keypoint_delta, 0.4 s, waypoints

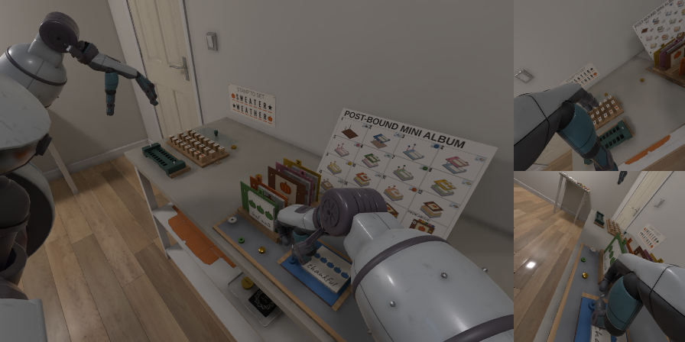R 74 513 415, -2 100 3, -48 -4 88, 8, tips 24 38 133, 26 79 135, 9 54 93. L -423 270 823, 0 100 0, -76 0 -65, 119, tips 21 14 152, 30 -130 154, 6 -130 154. Base. Camera 1353, -2 55 83, 100 3 0

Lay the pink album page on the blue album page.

R500469500502500496498500504t500500500i500500500m500500500 L500500500 B500500500
